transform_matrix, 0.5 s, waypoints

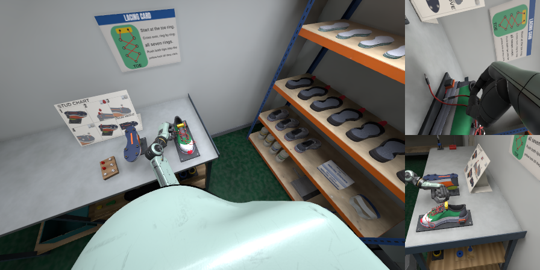R 664 -130 107, 23 -65 -72, 92 -10 39, 0, tips 22 47 129, 25 62 131, 8 54 76, -13 51 68. Base. Camera 94 -35 822, 51 -28 -81, -48 -88 0
matrix: 0.326 0.916 0.234 0.664 0.752 -0.101 -0.651 -0.130 -0.573 0.388 -0.722 0.107; gripper: 0.000; thumb: 0.022 0.047 0.129; index: 0.025 0.062 0.131; middle: 0.008 0.054 0.076; ring: -0.013 0.051 0.068
base: 0.000 0.000 0.000

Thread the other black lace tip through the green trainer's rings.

matrix: 0.396 0.907 0.144 0.684 0.824 -0.281 -0.492 -0.103 -0.406 0.313 -0.858 0.113; thumb: 0.023 0.055 0.125; index: 0.027 0.054 0.126; middle: 0.008 0.053 0.076; ring: -0.013 0.051 0.069
